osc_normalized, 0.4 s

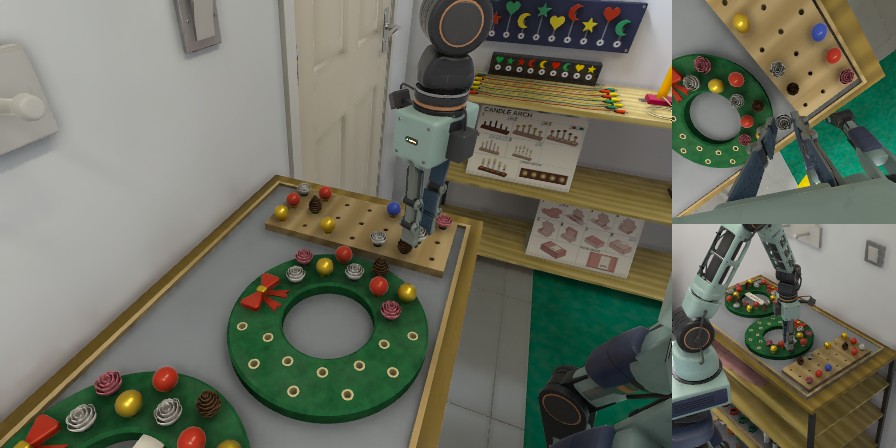R 393 148 118, 0 -1 -100, -10 -99 1, 27. Base. Camera 173 592 471, 53 -61 -59, -75 -66 1

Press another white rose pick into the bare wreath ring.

[-0.273, 0.421, -0.004, 0.001, -0.006, 0.393, 0.76, 0.000, 0.000, 0.000]
